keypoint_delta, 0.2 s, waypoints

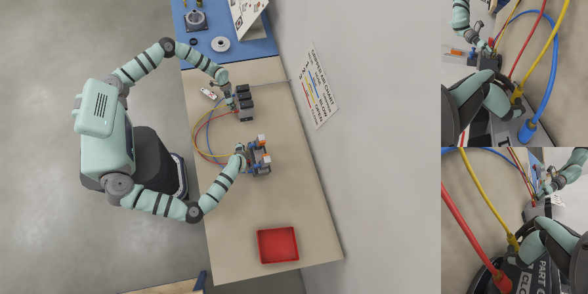R 126 1181 368, 46 88 9, -19 0 98, 5, tips 15 25 91, 15 50 92, 5 37 55. L 75 1182 651, 43 90 5, -14 1 99, 5, tips 15 -26 90, 16 -49 92, 6 -38 53. Base. Camera 1227, 0 95 32, 100 0 0

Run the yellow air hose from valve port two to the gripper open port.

R503500501499499505501499495t500503499i500497499m500500500 L503500500502499495500500505t500494498i501507496m500500501 B500500500
